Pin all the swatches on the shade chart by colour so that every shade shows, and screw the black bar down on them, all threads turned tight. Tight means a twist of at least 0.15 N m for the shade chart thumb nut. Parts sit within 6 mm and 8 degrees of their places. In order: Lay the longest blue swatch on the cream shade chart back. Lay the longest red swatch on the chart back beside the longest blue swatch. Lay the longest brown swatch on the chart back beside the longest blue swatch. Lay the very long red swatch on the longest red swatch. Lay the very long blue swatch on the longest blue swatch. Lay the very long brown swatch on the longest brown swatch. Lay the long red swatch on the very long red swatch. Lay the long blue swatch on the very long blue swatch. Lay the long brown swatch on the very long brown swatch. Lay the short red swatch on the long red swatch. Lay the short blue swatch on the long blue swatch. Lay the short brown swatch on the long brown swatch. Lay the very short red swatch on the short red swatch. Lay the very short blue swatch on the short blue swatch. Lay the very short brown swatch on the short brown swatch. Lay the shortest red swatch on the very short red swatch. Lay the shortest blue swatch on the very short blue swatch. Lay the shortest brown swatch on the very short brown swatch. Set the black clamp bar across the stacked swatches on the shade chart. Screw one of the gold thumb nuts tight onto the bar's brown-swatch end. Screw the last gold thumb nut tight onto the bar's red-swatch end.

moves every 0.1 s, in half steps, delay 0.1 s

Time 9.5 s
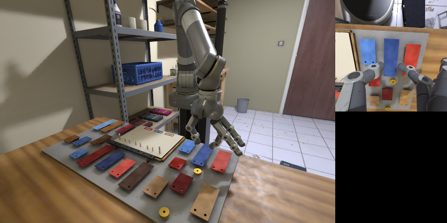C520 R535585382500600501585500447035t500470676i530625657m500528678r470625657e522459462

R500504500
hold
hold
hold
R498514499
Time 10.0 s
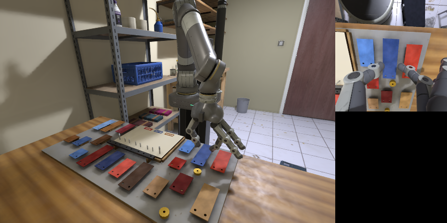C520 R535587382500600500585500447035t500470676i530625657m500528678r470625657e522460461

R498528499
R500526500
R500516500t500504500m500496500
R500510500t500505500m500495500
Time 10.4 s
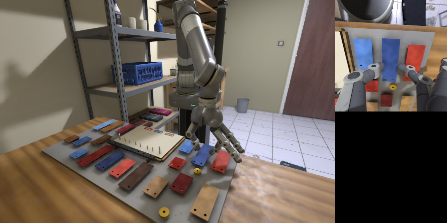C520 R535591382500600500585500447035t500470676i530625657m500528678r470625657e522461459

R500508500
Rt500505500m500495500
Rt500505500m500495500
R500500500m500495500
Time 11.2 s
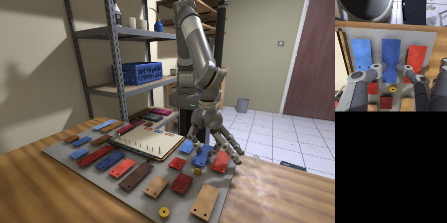C520 R535593382500600500585500447023t500476676i530624657m500522679r470624657e521462458

R491460505
R466452517
R436450530
R414464540503500499500
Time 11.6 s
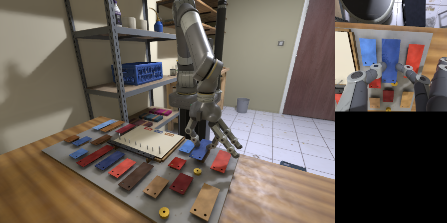C520 R532585384500600500585500447023t500476676i530622660m500522678r470622660e521458464

R406484547
R402496548503500499500
R402500548503500499500
R402500548
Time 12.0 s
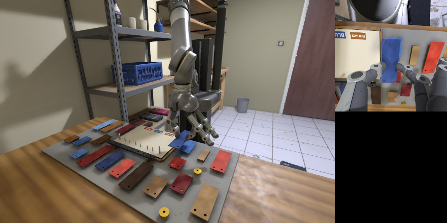C520 R512580394501600501585500447023t500476676i530622660m500522678r470622660e516454474

R402500546
R404502547503500499500
R407504546
R419508538
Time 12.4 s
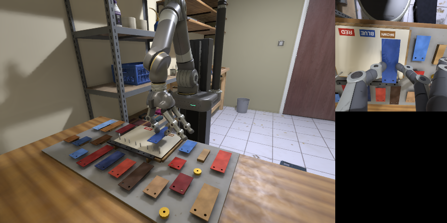C520 R490580404502600502585499447023t500476676i530622660m500522678r470622660e511453479

R436510530504500502500
R460516519
R481520509
hold
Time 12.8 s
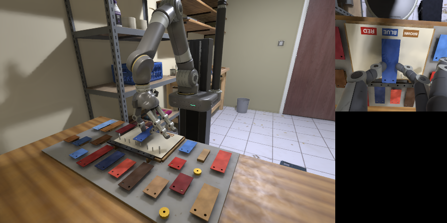C520 R476583411502600503585500447023t500476676i530622660m500522678r470622660e507454480

R500504500
hold
hold
hold
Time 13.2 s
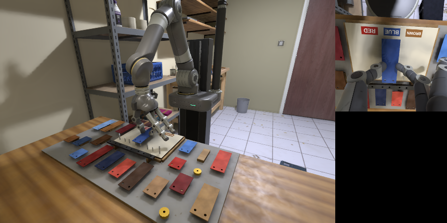C520 R475584411502600504585500447023t500476676i530622660m500522678r470622660e506454479

R502504501495500502500
R502508501492500503500
R502510501
R500510500499500502500
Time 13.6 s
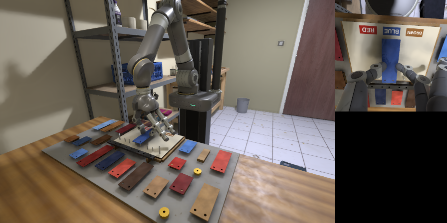C520 R475586411501600500585500447023t500476676i530622660m500522678r470622660e507454480

R500512500
R500512500
R500512500
R500512500
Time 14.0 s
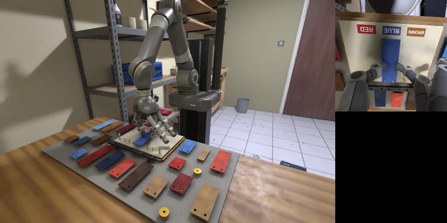C520 R475588411500600500585500447023t500476676i530622660m500522678r470622660e506454479

R500512500
R500512500
R500508500
hold
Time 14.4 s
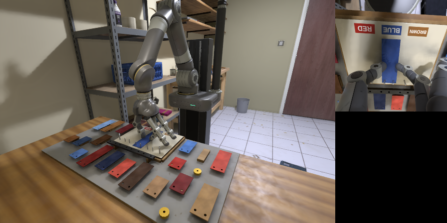C520 R475591411500600500585500447023t500476676i530622660m500522678r470622660e505455478

hold
Ri500500499r500500499
R500498500t500499499i500501499m500500499r500501499
R500496500t500496500i500503497m500504500r500503497
R498492499t500495500m500506500
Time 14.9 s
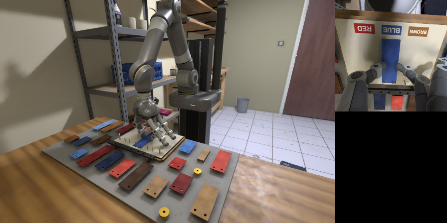C520 R475591411500600500585500447024t500475676i530619662m500522678r470619662e505455478

R495478498t500495500
R485468493i500505496r500505496
R455472478
R425482462i500504496r500504496
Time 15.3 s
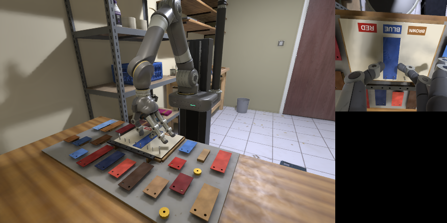C520 R474586410500600500585500447034t500470676i530621660m500528678r470621660e506454479

R407494453
R403498452i500501499r500501499
R404498450
R404500450
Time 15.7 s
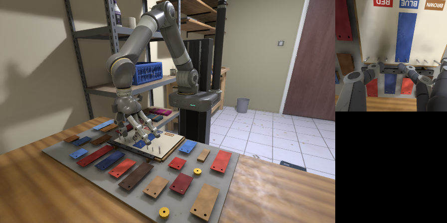C520 R455584401500600501585500447035t500470676i530625657m500528678r470625657e496461472

R405504453
R409508454
R421514460
R443522470
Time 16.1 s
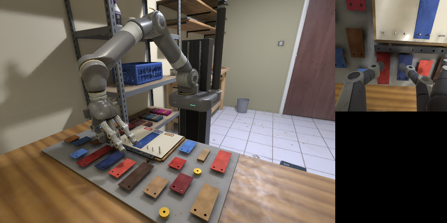C520 R434585390501600501585500447035t500470676i530625657m500528678r470625657e484473463

R470526484
R489524495
R500512500
R502502501
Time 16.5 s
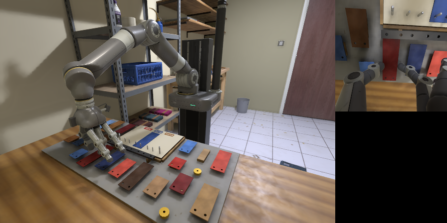C520 R426590386500600501585500447035t500470676i530625657m500528678r470625657e479481459

hold
R500500500
R500502500
R500506500
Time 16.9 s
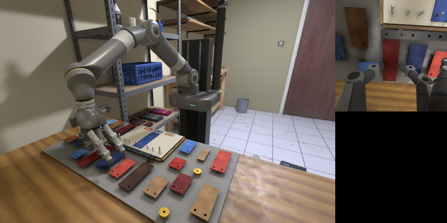C520 R426590386500600500585500447035t500470676i530625657m500528678r470625657e479480459

R500512500t500504500m500495500
R500512500t500505500
R500510500t500505500m500495500
Rt500505500m500494500
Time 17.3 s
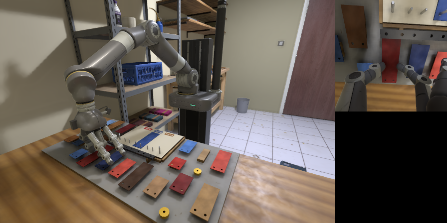C520 R426592386500600500585500447028t500473676i530625657m500524678r470625657e478481459

Rt500505500m500495500
Rt500505500m500499500
Rt500501500m500497499
R498496499i500498502r500498502
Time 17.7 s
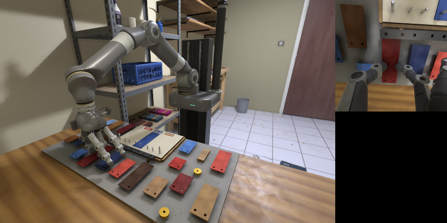C520 R426593386500600500585500447023t500476676i530625657m500522679r470625657e478481458

R497490497i500497503r500497503
R499476497i500496503r500496503
R504462502t500501499i500498501r500498501
R522450519
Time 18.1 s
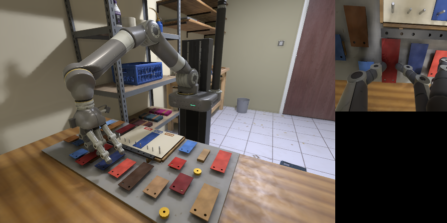C520 R426589385500600500585500447023t500475676i530621660m500522679r470621660e479481459

R543448541i500500501r500500501
R560464558503500499500
R571482567503500497500
R575494571
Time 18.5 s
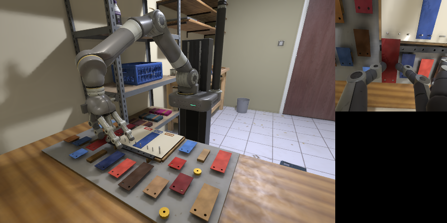C520 R436580395500600501585500447023t500475676i530621660m500522679r470621660e486470466

R574498573503500497500
R573502572
R569504566
R560508558503500497500
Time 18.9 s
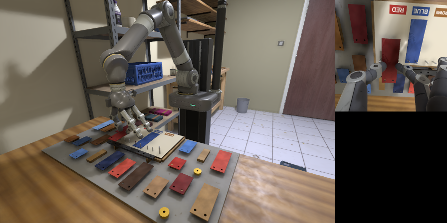C520 R452580411501600502585500447023t500475676i530621661m500522679r470621661e496458478

R547512546
R528518526
R512518512
R503512503
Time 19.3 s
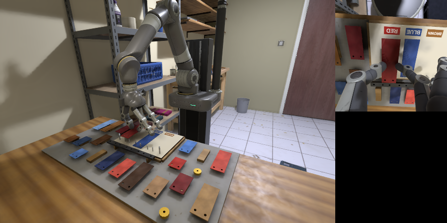C520 R461583419502600503585500447023t500475676i530621661m500522679r470621661e502454483

R500504500
hold
hold
R500504500497500503500
R500510500494500504500
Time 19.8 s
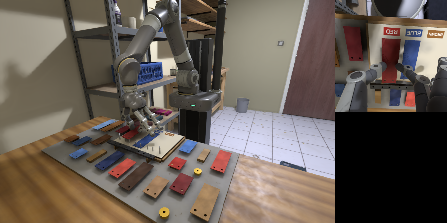C520 R461584420502600503585500447023t500475676i530621661m500522679r470621661e502454483

R502510501495500502500
R500510500
R500510500
R500512500
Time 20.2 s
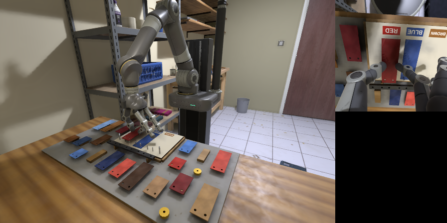C520 R461586419500600500585500447023t500475676i530621661m500522679r470621661e502454483

R500514500
R500514500
R500512500
R500512500
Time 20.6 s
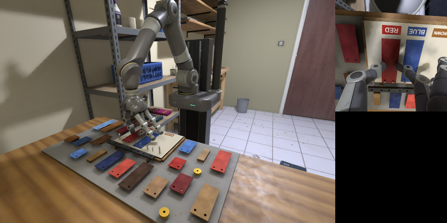C520 R461589419500600500585500447023t500475676i530621661m500522679r470621661e501455482

hold
hold
hold
hold
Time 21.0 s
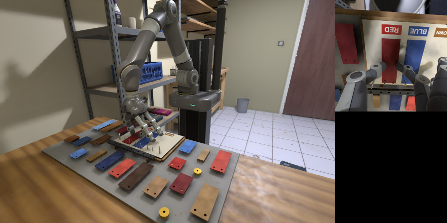C520 R461591419500600500585500447023t500475676i530621661m500522679r470621661e500455481

hold
Rt500501500m500498499
R499498502t500498500i500502498m500501499r500502498
R499496502t500496500i500504497m500505500r500504497
R500492500t500495500m500506500
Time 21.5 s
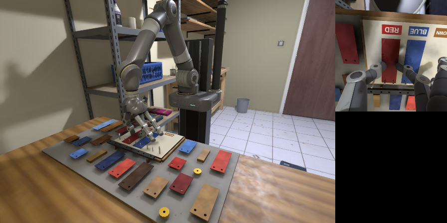C520 R461591419500600500585500447024t500474676i530621660m500522678r470621660e500455482

R497478503
R489468510i500501499m500503500r500501499
R465472533
R439482553
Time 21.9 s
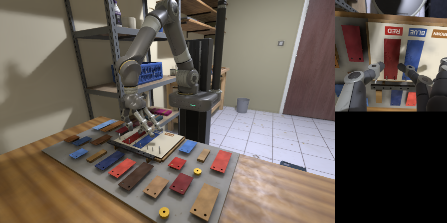C520 R459586421500600500585500448034t500470676i530624657m500528678r470624657e502454484

R425492565
R420496569
R420500571
R421502572
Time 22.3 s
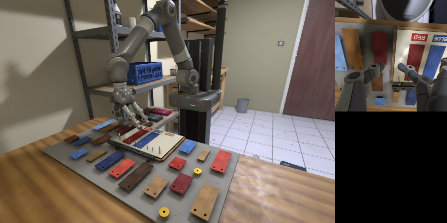C520 R443584436500600500585499447035t500470676i530624657m500528678r470624657e499453489

R423504568
R425506565
R438514555
R455522541
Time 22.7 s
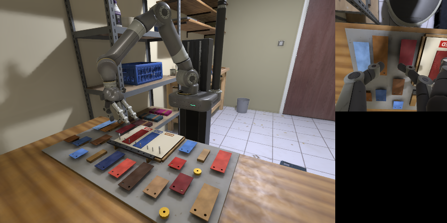C520 R426585450501600500585499447035t500470676i530624657m500528678r470624657e492455493

R477526522
R493524506
R500512500
R501504498
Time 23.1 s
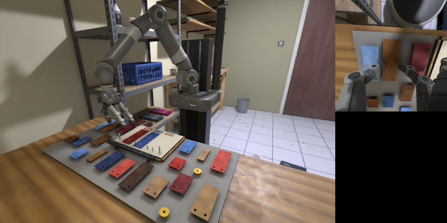C520 R422590454501600500585499447035t500470676i530624657m500528678r470624657e487458494

hold
hold
R500506500
R500510500t500505500m500495500
R500512500t500506500
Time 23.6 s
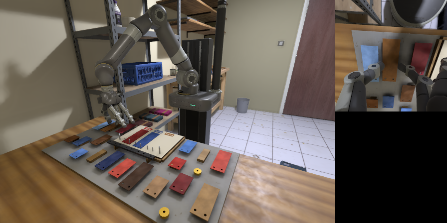C520 R422591454500600500585500447035t500470676i530624657m500528678r470624657e486458493

R500510500m500494500
Rt500506500m500494500
Rt500506500m500494500
Rt500506500m500494500
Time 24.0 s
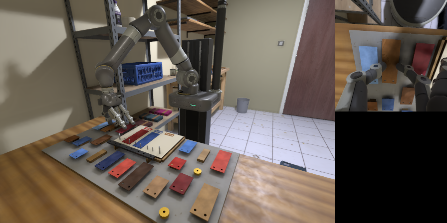C520 R422593454500600500585500447024t500476676i530624657m500523678r470624657e485459493

Rt500500499m500493499
R500498500m500492499
R500492500t500499499m500491498
R500478500t500502499m500496498
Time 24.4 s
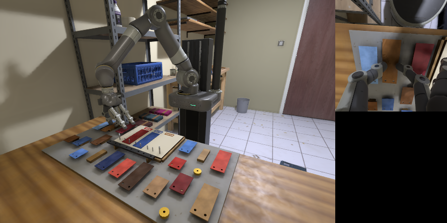C520 R422592454501600500585499447022t500477676i530624657m500522679r470624657e486459493

R506462496i500498501m500497498r500498501
R527450479i500497502r500497502
R550450461i500497502r500497502
R569464445503500499500i500498502r500498502
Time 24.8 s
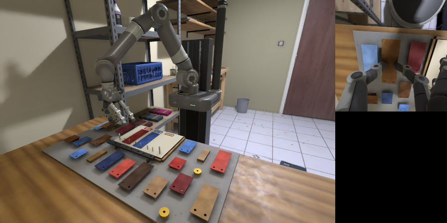C520 R424585452500600500585500447021t500476676i530622659m500520678r470622659e491456494

R578482439
R582494436
R583500437
R582500436501500498500
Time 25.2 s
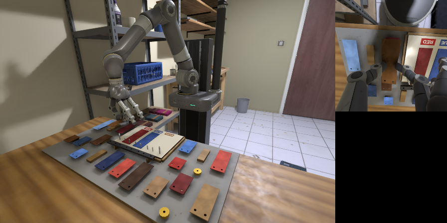C520 R441580439500600501585500447021t500476676i530621660m500520678r470621660e500452492

R582500434
R582500436501500498500
R582500436
R582500436501500498500
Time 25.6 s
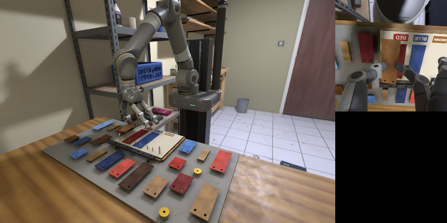C520 R459580425501600502585500447021t500476676i530620660m500520678r470620660e505452488

R582500436
R581502438501500498500
R577504441
R567508449
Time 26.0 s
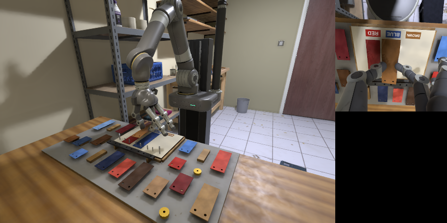C520 R477580411501600503585500447021t500476676i530620660m500520678r470620660e508453483

R551512460
R530516476501500498500
R514518489
R503512497
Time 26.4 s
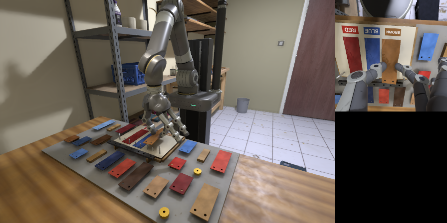C520 R489583403502600504585501447021t500476676i530620660m500520678r470620660e509455476

hold
hold
hold
R500504500499498502500
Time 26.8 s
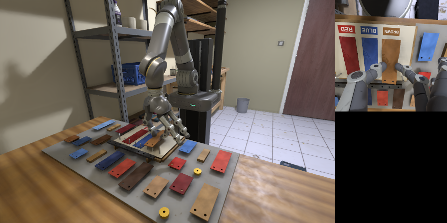C520 R489584402502600504585500447021t500476676i530620660m500520678r470620660e508455475

R502510501501498503500
R502512501
R500510500501500503500
R498510499
